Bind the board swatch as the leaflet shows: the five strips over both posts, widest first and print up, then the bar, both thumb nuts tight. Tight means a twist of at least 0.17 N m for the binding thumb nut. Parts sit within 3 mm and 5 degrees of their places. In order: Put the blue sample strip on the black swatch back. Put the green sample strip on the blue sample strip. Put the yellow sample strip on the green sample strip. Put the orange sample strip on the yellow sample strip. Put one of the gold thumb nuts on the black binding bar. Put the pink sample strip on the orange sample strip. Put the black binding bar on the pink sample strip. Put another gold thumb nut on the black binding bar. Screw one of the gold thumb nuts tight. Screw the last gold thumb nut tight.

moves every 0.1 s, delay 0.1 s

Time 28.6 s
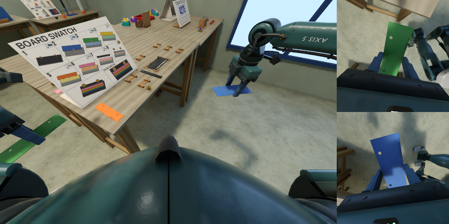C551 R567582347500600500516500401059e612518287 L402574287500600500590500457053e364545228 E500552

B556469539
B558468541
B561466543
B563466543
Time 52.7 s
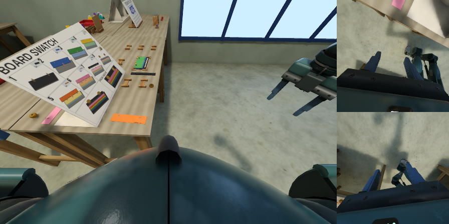C551 R590568312500600500553500415070e631529251 L373573285500600499599500516064e367546216 E500552

B494539464
B494537465
B494537466
B494535466
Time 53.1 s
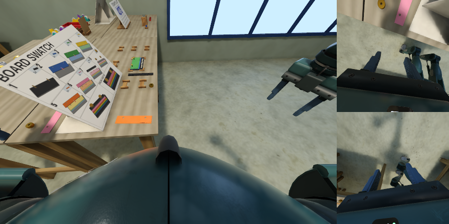C551 R590568312500600500553500415070e631529251 L373573285500600499599500516064e367546216 E500552

B494534467
B494533469
B494531471
B494530472
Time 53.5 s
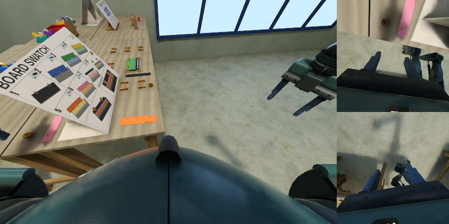C551 R590568312500600500553500415070e631529251 L373573285500600499599500516064e367546216 E500552

B495528474
B495527476
B496524477
B496522479
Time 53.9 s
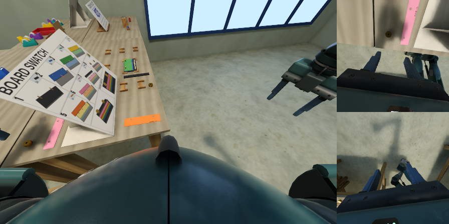C551 R590568312500600500553500415070e631529251 L373573285500600499599500516064e367546216 E500552

B496520481
B497518484
B497515485
B498513488
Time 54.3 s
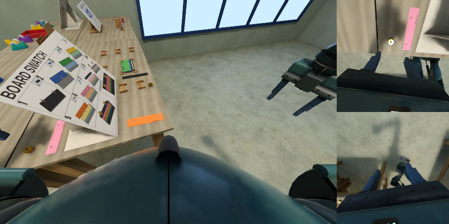C551 R590568312500600500553500415070e631529251 L373573285500600499599500516064e367546216 E500552

B498511490
B498508492
B498506494
hold
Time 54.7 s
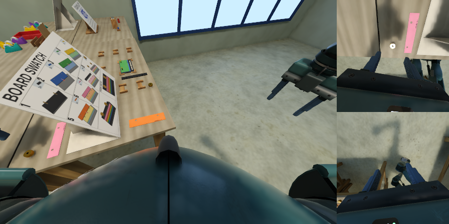C551 R590568312500600500553500415070e632529251 L373573285500600499599500516064e367546216 E500552

B500501499
hold
hold
hold
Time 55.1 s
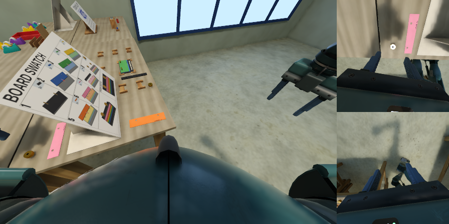C551 R590568312500600500553500415070e631529251 L373573285500600499599500516064e367546216 E500552

R488502501500500500486 L499502510500500500493
R475504502500501500500 L498505522500499500500e494486515
R463506504500502500500 L496508534500498500500
R455507505500502500500e489481530 L495509541500498500500
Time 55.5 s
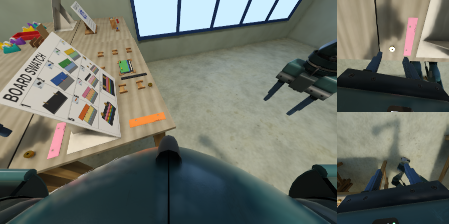C551 R585569313500600500553500415058e630527254 L373573289500600499599500517057e365543219 E500552

R449508506500503500500 L494509546500497500500
R445509506500503500500 L494510550501496500500
R445510506500503501500 L494511551501496500500
R445509506500504501500e471482542 L494510550501496500500
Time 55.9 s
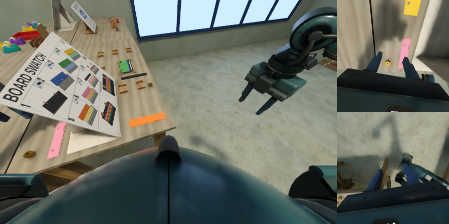C551 R564572315501600500549500413056e624519269 L370578309500600499598500521057e363537236 E500552

R445509506500504501500 L495510550501496501500
R444509506500504501500 L494511551501496501500e510490547
R444509506500504501500 L494511551501496500500e513489549
R444509506501504501500 L494510550501496500500e517492549
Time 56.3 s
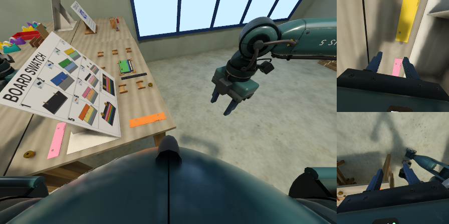C551 R541577317501600500544499410056e609512288 L368583330500600499596500527057e366533256 E500552

R444509506501505501500 L494512546e519499545
R444509506500505500500 L495514540501498501500e520501542
R445508506500504500500 L496517531501498501500e518503533
R445509506500503501500 L497517522e514506524
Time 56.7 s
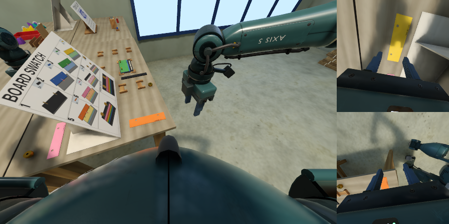C551 R516580319501600500538500407056e588510303 L365588350501600499595500531057e374531276 E500552

R444508506501503501500 L498516512e508506514
R444510506501504501500 L499515504e502507505
R449511506 L499509500e500504501
R453512506500502501500
